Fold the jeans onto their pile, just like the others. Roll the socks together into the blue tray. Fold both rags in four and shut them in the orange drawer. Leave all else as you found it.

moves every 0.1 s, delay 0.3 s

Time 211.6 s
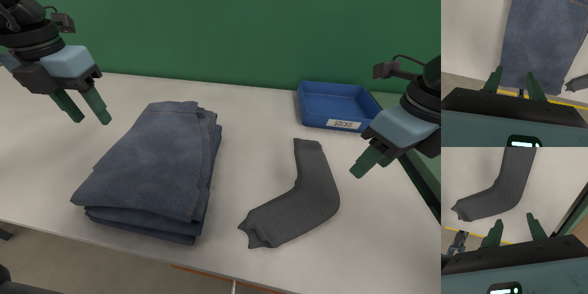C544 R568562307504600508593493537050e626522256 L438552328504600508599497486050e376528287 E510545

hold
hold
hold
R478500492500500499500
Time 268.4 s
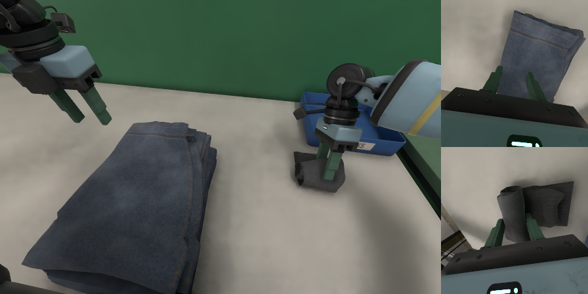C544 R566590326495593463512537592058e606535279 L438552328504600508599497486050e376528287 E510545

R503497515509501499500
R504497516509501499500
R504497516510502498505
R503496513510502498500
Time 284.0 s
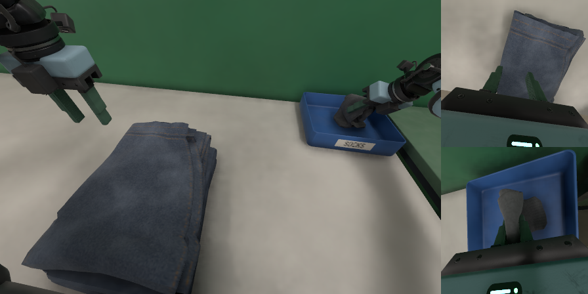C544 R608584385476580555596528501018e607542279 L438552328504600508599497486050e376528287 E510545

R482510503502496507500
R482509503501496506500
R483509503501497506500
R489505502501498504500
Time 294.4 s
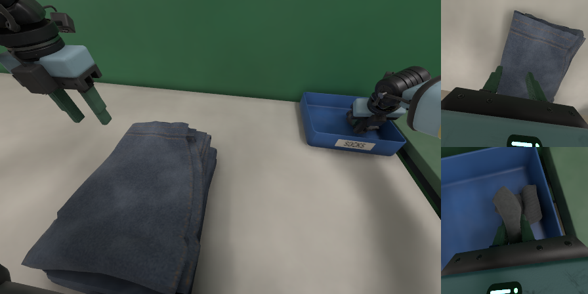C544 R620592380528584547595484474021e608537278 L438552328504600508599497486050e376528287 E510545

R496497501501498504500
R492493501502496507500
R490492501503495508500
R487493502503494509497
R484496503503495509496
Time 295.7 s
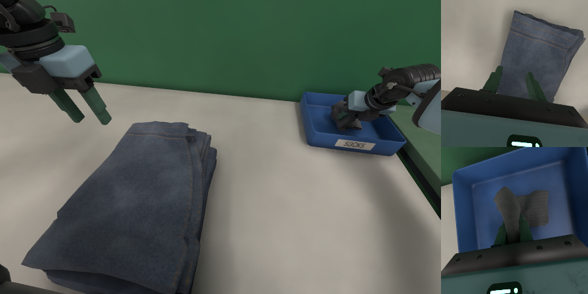C544 R603588383495583556599512490018e612540275 L438552328504600508599497486050e376528287 E510545

R503500499503493511500
R507501498502493511500
R510501498502493510500
R506501499502495507500
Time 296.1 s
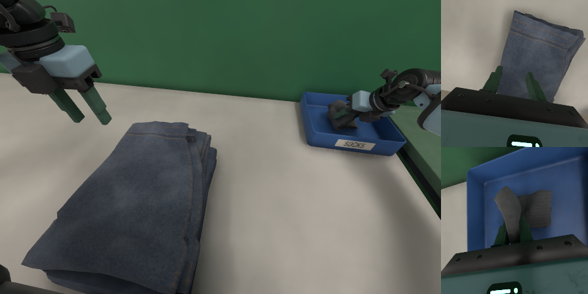C544 R601588383478579557596527501018e614544274 L438552328504600508599497486050e376528287 E510545

hold
hold
hold
R504498499500501499500
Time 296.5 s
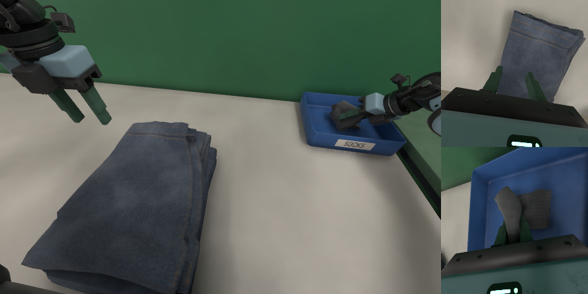C544 R604588382463574557592538510018e612547274 L437552328504600508599497486050e376528287 E510545

R508497499501501499500
R509496499501501499500
R509497499501501498505
R510496498500502496500
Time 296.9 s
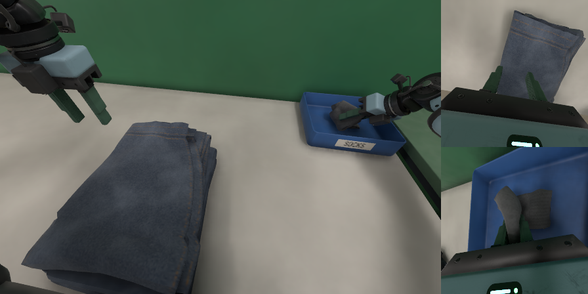C544 R605588382464574557592537509018e613547274 L438552328504600508599497486050e376528287 E510545

R511496498499504494518
R511495499498505494500
R510495499498505494524
R510495499498504493500
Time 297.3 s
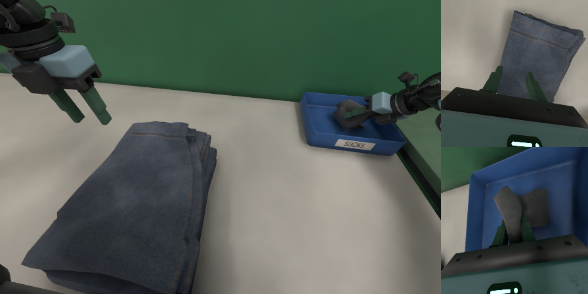C544 R609586382469575559594533507031e615545272 L438552328504600508599497486050e376528287 E510545

R511496499497504493507
R512497498497505493500e499488500
R512498498498505492500
R512498497498505492500
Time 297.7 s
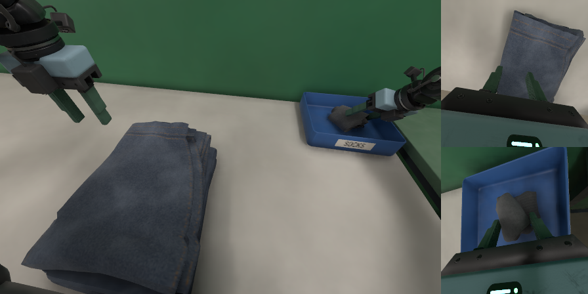C544 R614585381481579558597524500062e615542272 L438552328504600508599497486050e376528287 E510545

R511498496498505493500
R510496496498505493505
R507496496498505493500
R503492497498505493497
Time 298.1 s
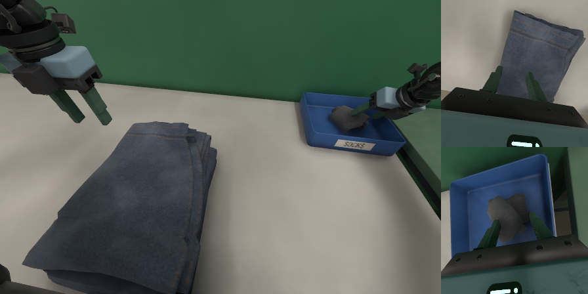C544 R619584380494582556599513491062e616538272 L438553328504600508599497486050e376529287 E510545

R500487497497504494500
R497482497497504494500
R496480497498503495500
R497486498499502497500
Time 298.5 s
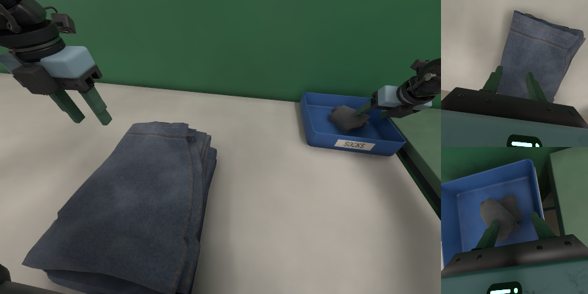C544 R622581379507584554599502484064e616534272 L438552328504600508599497486050e376528287 E510545

hold
hold
R500500500
hold
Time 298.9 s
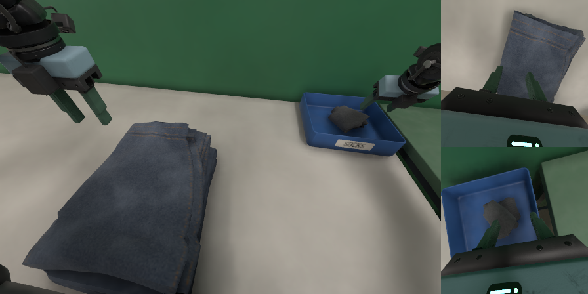C544 R621574378514584552598496480064e615530272 L438552328504600508599497486050e376529287 E510545

R498498499499500500500
R493493493497500501500
R486486486494499503500
R483483480493499504500
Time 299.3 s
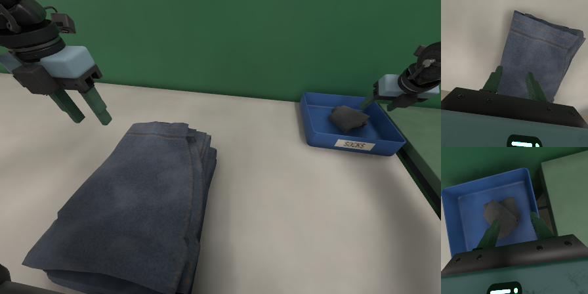C544 R620574377514585551598496480064e615530272 L438552328504600508599497486050e376528287 E510545

R480484479493499504500
R479488478492499503500
R478491477492499503500
R477495476493499503500
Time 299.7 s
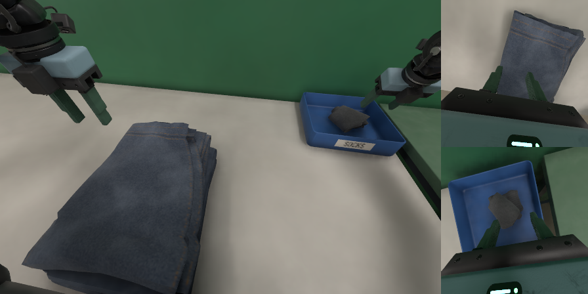C544 R615569371510589544598498481064e616525269 L438552328504600508599497486050e376529287 E510545

R476498475494499502503
R475499473494500502500
R473499472494500501497e505491491
R473499471494500501500e504490492
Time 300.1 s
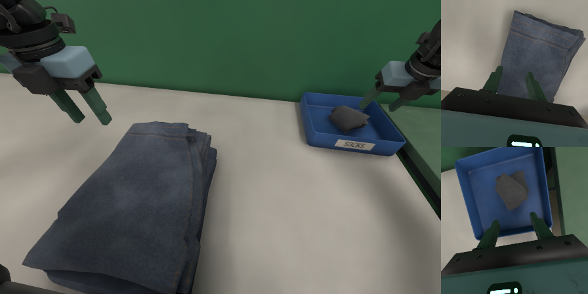C544 R605566361506593535598500483064e619522266 L438552328504600508599497486050e376528287 E510545

R471499470494500501497
R470499468494500502500
R469500468494500502500
R468499467494500502500
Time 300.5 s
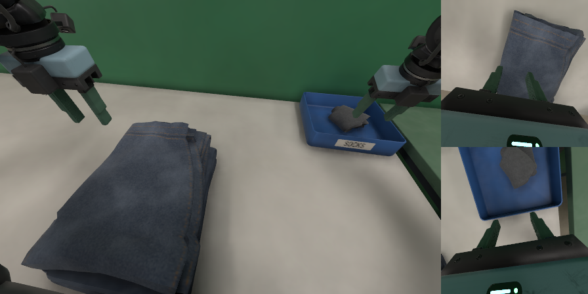C544 R594565349505596527598499483062e621518262 L438552328504600508599497486050e376528287 E510545

R466499465493500501500
R464499464494500501500e498491498
R463499463494500502503e497491499
R462499462494500502500e496493501
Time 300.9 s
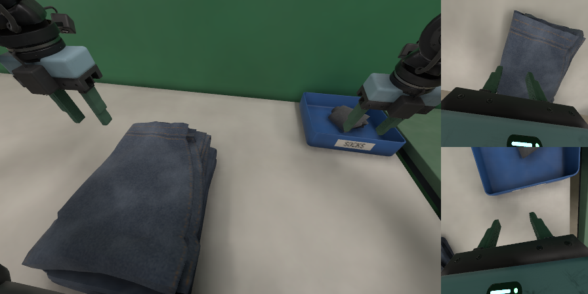C544 R580565334503598519598500482062e622517260 L438552328504600508599497486050e376528287 E510545

R464500463494500501497e494493503
R477500476496499501500
hold
hold
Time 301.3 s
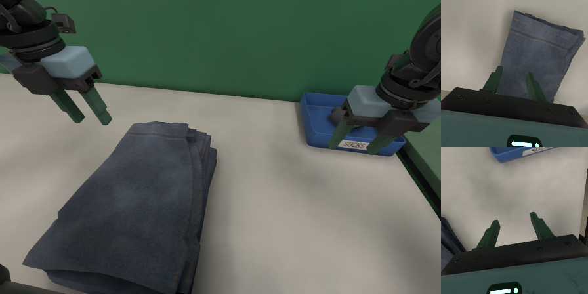C544 R565565318502599511598500482065e621513260 L438552328504600508599497486050e376529287 E510545

R500500501
hold
hold
R500500500500500500503
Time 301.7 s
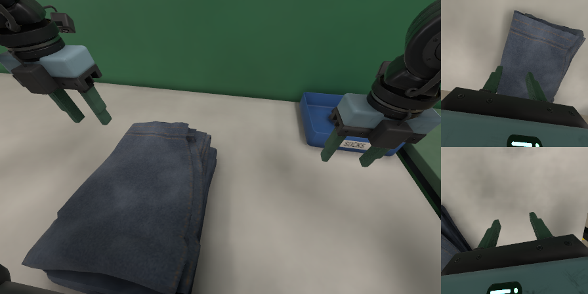C544 R561565314501600509599500483062e620513260 L438552328504600508599497486050e376528287 E510545

hold
R500500500500500500497
E498499
E485496
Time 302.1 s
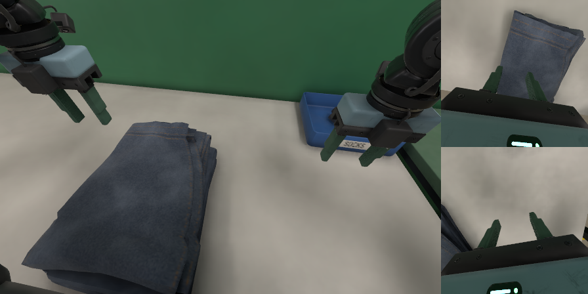C544 R561565314501600509599500483065e620513260 L438552328504600508599497486050e376528287 E510545

E459490
E427483
E395475
R500500500500500500503 E369469
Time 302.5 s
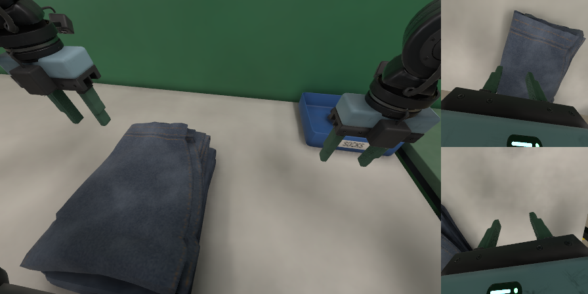C544 R559565316501600509599500486062e620513263 L435552326504600508599497489050e374529283 E508545

E353465
R500500500500500500497 E348464
E355466
E372470
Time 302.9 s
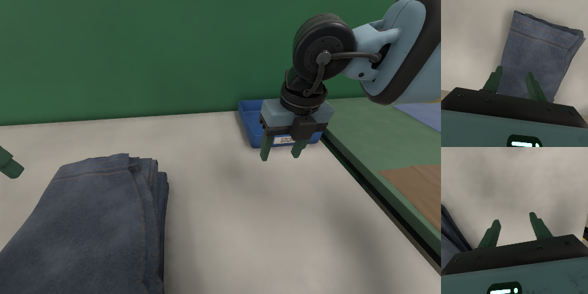C538 R518566331497600508595500530065e596514311 L402554287500600509594497533050e366530222 E483539

E400476
E434484
hold
R500500500500500500503
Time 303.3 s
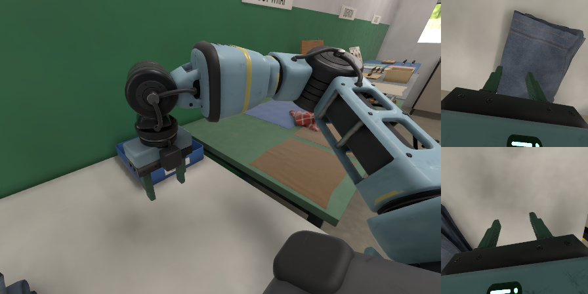C529 R460569322493600505561500579061e535517350 L390556220495600507558497581050e397533146 E448530

hold
R500500500500500500497
hold
hold
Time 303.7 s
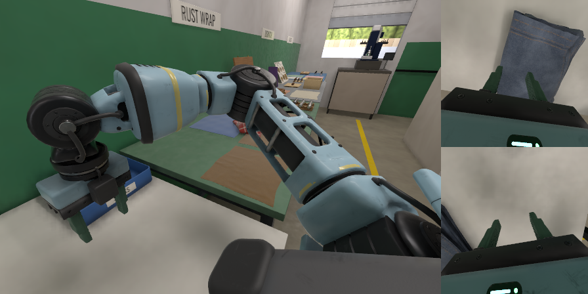C527 R445569314492600504547500588064e515517353 L394557201494600506544497590050e413533129 E438528

hold
E509502
E531507
E564515
E597522
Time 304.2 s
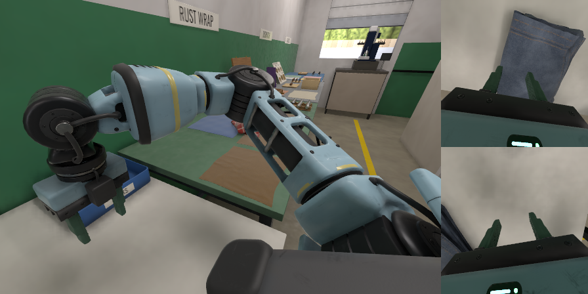C527 R445569314492600504547500588060e515517353 L394557201494600506544497590050e414533129 E438528

E624528
E640532
E644533
E634530
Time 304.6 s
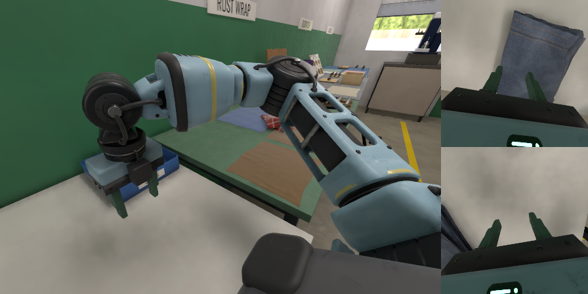C531 R470568326494600506569500572060e548516345 L389556232496600508567497574050e388532158 E454532

E610525
E577517
hold
hold
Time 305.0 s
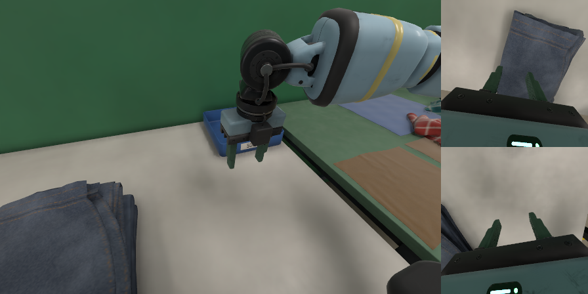C539 R528566329498600509598500521060e603514301 L408554297501600509597497524050e366530236 E488539

hold
hold
hold
hold
